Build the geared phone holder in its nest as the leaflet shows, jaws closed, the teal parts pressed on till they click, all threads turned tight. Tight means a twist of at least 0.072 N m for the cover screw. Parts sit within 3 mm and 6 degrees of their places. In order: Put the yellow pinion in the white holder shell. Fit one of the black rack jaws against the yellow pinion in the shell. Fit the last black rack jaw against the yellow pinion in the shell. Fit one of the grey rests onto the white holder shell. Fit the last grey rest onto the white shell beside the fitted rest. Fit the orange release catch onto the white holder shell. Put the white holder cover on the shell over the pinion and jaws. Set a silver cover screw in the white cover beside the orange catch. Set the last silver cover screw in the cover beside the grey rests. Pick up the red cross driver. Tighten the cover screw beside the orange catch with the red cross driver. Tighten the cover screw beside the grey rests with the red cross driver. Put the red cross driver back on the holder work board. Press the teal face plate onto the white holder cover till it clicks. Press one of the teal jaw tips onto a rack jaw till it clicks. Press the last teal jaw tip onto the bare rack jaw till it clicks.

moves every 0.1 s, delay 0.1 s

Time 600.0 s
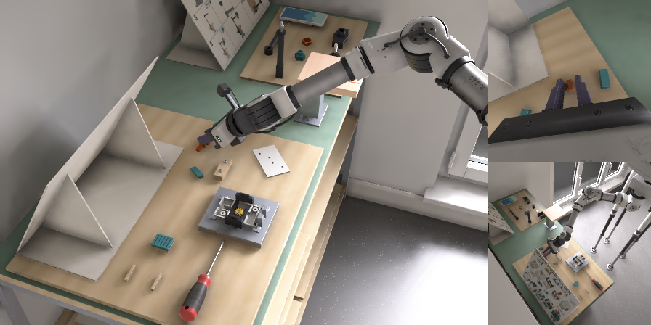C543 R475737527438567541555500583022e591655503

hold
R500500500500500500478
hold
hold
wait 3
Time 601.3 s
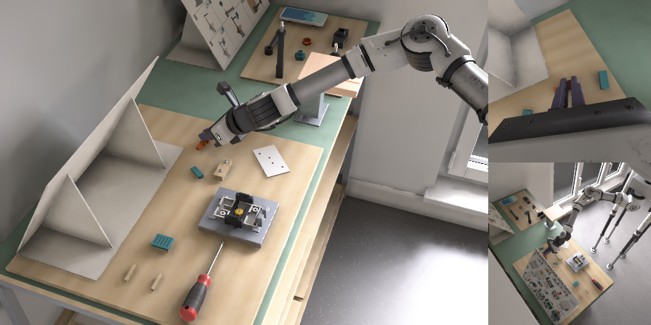C543 R475735526438567540555500584008e592653503

R501497481500484500500
R501497478500482500500
R501496476500481500500
R501496476500480500500
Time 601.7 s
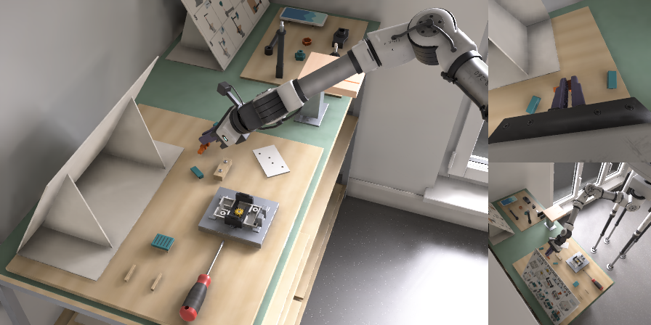C543 R476733519431567526535500594008e595649504

R502497476500480500500e499481495
R502497476499481500500e495479492
R502498480499484499500e492480490
R501498485500487500500e495488494
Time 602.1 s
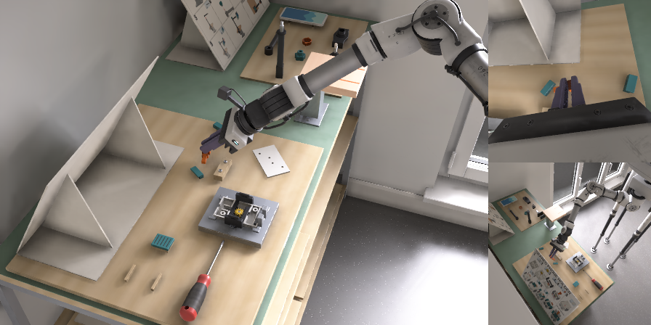C543 R476732509427568506509501600008e594641501

R500499487501489501500e509512508
R501498486501489500500e525537521
R503497483500486500500e531552524
R504495480500482500500e526551518
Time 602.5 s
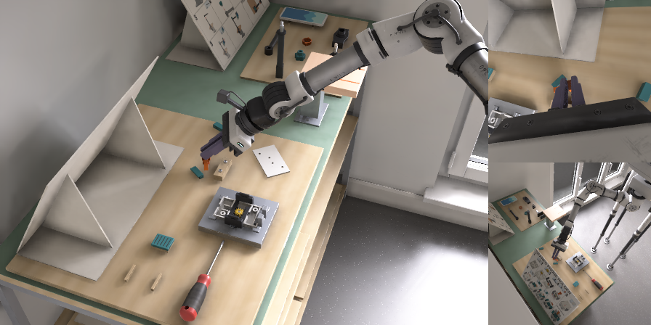C543 R476731503427568495493500600008e600652507

R504496477500480501500
R503496477500480501500
R503497477500480500500
R504496476500480500500
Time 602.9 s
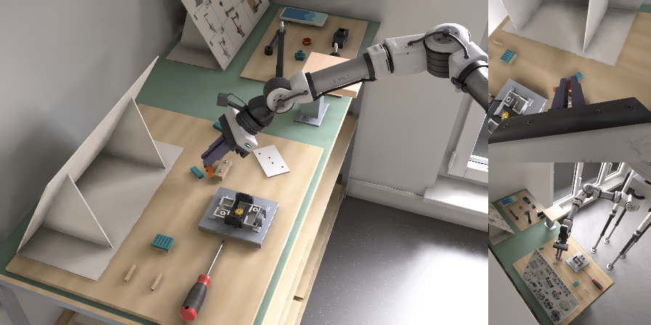C543 R478730494430567475467500594008e606668510

R504497476500480500500
R505497477500480500500
R504497477500480500500
R504497477500481500500
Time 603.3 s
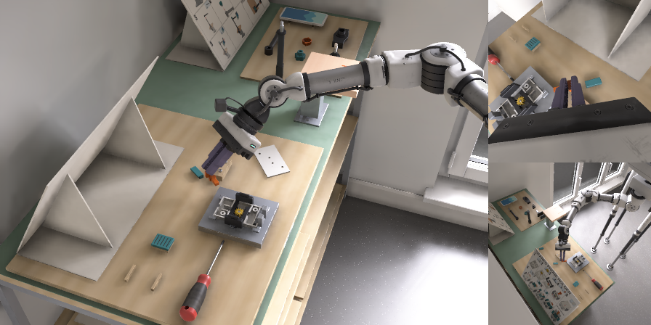C543 R480728485440567457442500582008e603676509

R504498477500481500500
R505498478500481500500
R505498478500480500500
R506499479501481500500
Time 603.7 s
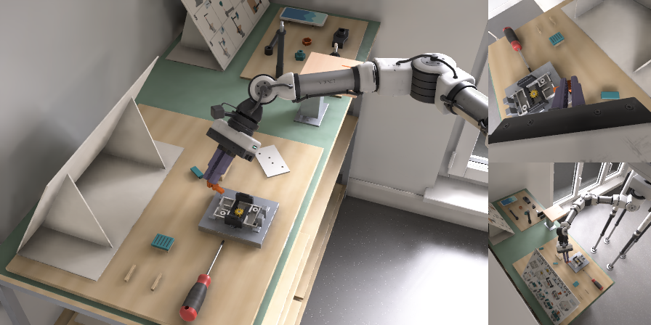C543 R482727476453567443423500563008e598679506

R505501479500481500500
R505503482500482500500
R504506488500485500500
R503507493500490500500
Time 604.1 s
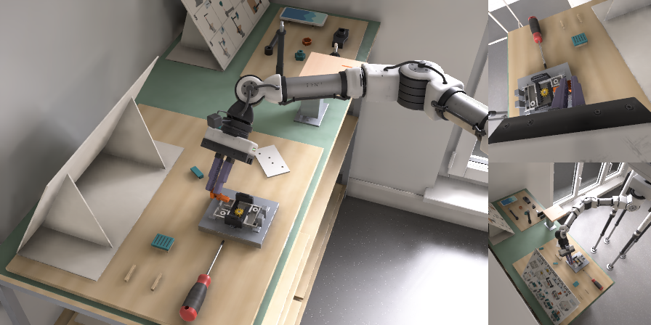C543 R484727468469567432409500541008e591681502

R501505497
hold
hold
hold
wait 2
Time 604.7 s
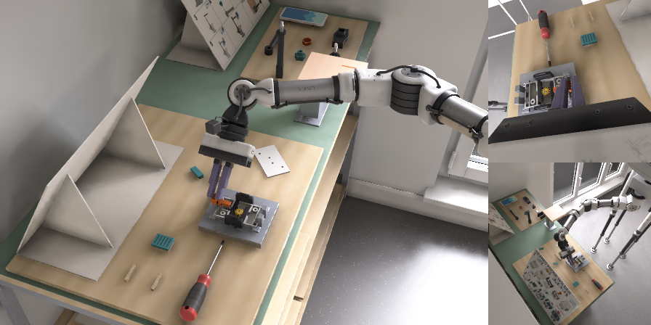C543 R484729467473567431407500536008e589682501

hold
R500500499
R500501498
R500502497
R501502498
R500502499
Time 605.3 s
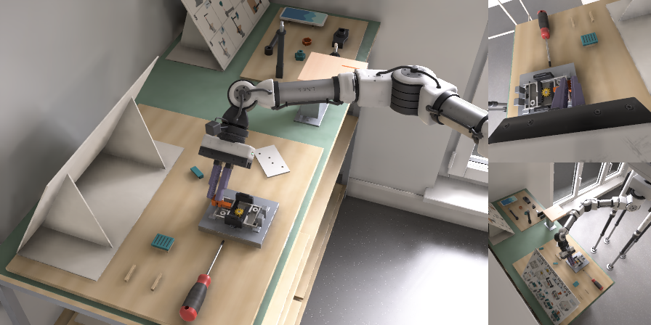C543 R484730466473567431407500536008e589682501

R500503500
R500503500
R500503500
R500504500
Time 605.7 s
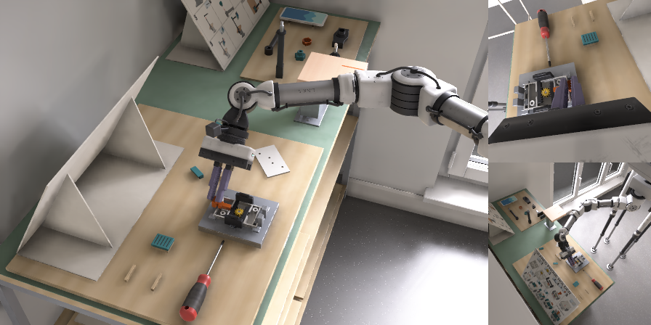C543 R484730466473567430407500536008e589683501

R500500500
hold
hold
hold
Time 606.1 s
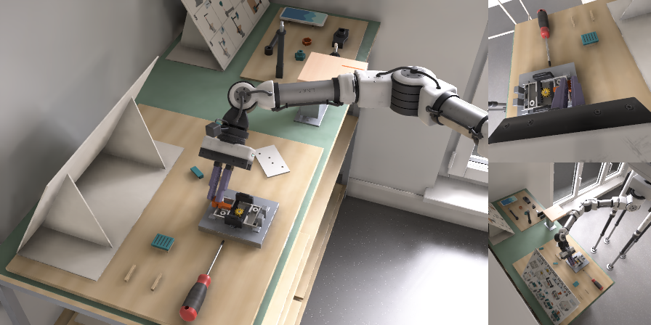C543 R484730466473567431407500536008e589683501

hold
hold
hold
R500501501
hold
R501501501
R501502501501500499500
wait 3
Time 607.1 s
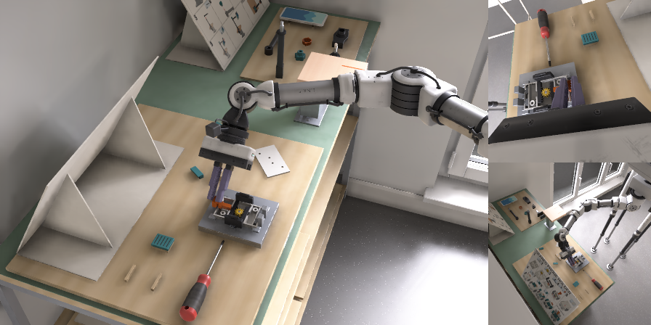C543 R484730466474567431407500536008e589682501

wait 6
R500501502
hold
R499501501
hold
hold
hold
hold
hold
R500501500
hold
R501501500
hold
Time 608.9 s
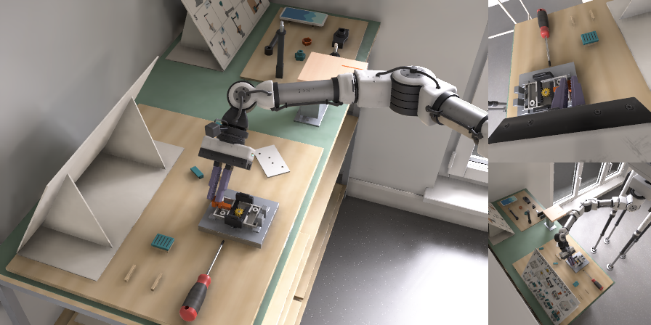C543 R484730466474567431407500536008e589682501

hold
R501501501
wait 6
R501501502
hold
R500501502
hold
hold
hold
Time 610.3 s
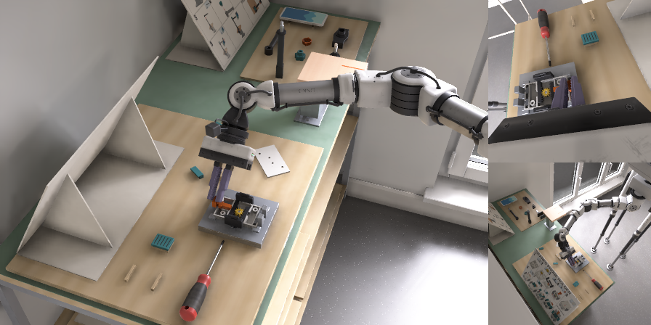C543 R484730466474567431407501536008e589683501

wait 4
R500501501
hold
hold
R501501500
hold
hold
hold
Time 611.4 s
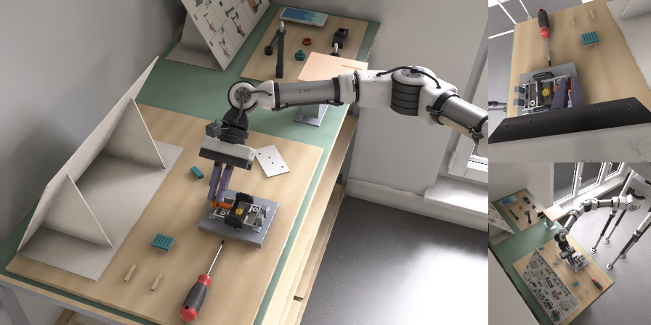C543 R484730466474567431407500536008e589682501

hold
hold
R501500501
R501501501
R501501502
hold
hold
R500501502
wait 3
R500501503
hold
hold
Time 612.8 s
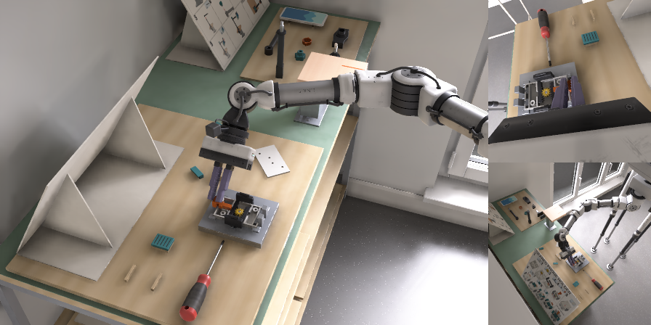C543 R484730466474567431407501536008e589683501

hold
R499501503
hold
R499501503
R499501501
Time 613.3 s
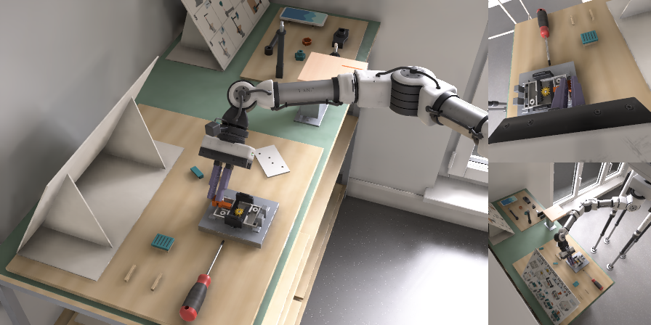C543 R484730467474567431407501536008e589682501

hold
R499500500
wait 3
R500501499
hold
R500501498
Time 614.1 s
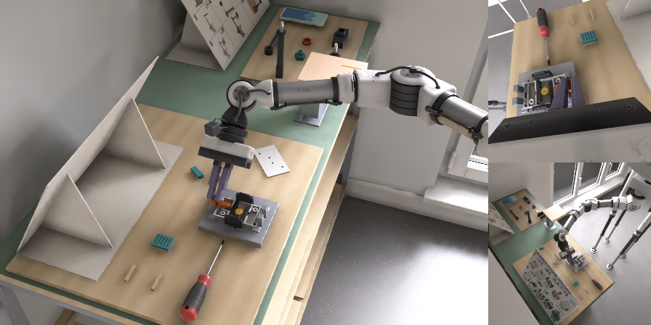C543 R484730467474568431407501536008e589682501

R501501498
hold
R501501499
hold
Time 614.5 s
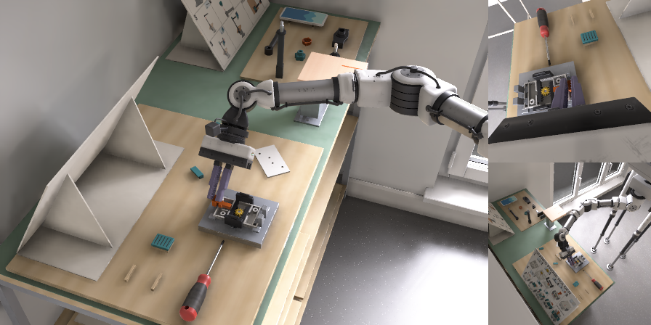C543 R484730467474568431407501536008e589682501

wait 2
R501501499
R501501500
R501501501
hold
R499501502
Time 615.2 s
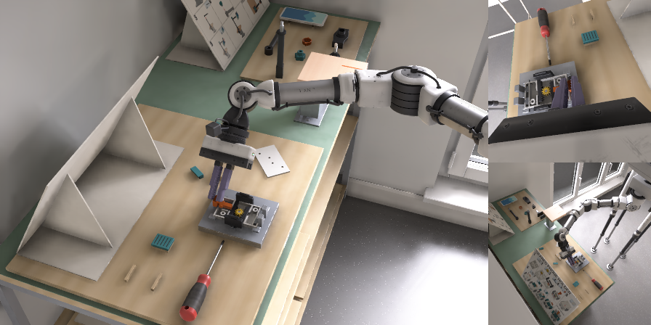C543 R485730466474567431407501536008e589682501

hold
R498501501
R498501500
hold
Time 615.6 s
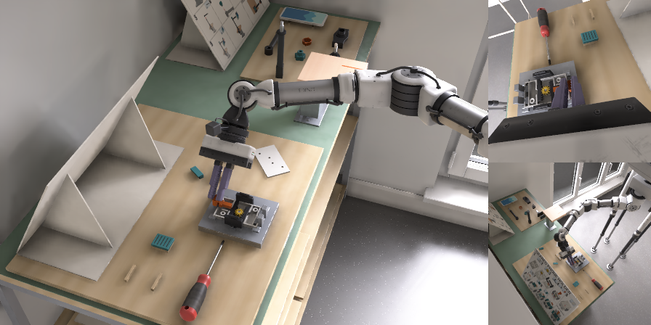C543 R484730467474567431407501536008e589682501

hold
R499501500
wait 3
R499501498
R499501497
R500501496
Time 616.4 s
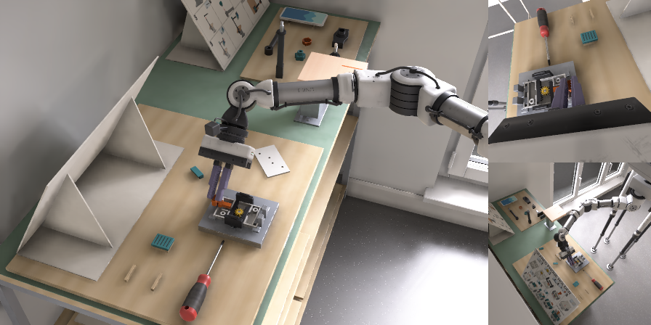C543 R484730467474567431407501536008e589682501

R500501496
hold
hold
hold
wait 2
